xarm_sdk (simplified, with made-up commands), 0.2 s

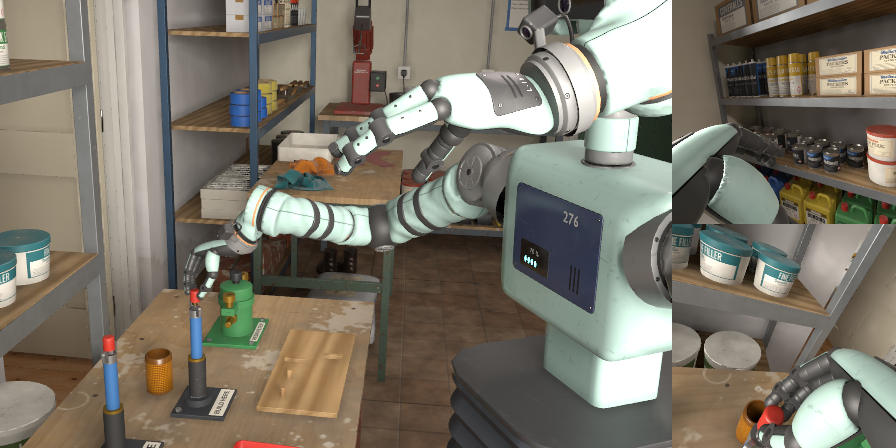R 498 -436 225, 36 16 -92, 47 -88 3, 11, tips 12 26 104, 21 49 105, 5 49 105. L 465 306 610, 53 -52 -68, -83 -47 -29, 81, tips 13 10 103, 18 -89 104, 3 -89 105. Base. Camera 676 786 719, -32 -90 -29, -94 33 3
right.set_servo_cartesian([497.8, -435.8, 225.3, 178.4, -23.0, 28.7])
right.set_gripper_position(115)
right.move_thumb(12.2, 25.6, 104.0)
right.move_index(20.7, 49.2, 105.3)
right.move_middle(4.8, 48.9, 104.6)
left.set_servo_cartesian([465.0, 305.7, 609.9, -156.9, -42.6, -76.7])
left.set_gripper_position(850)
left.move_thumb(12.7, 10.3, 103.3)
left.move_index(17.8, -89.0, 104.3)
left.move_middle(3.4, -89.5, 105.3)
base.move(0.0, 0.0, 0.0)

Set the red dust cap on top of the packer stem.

right.set_servo_cartesian([498.0, -436.3, 219.8, 178.3, -23.0, 28.7])
right.set_gripper_position(0)
right.move_thumb(12.9, 35.1, 101.4)
right.move_index(19.2, 44.4, 103.6)
right.move_middle(4.7, 43.8, 102.1)
left.set_servo_cartesian([465.3, 305.8, 609.8, -156.9, -42.6, -76.6])
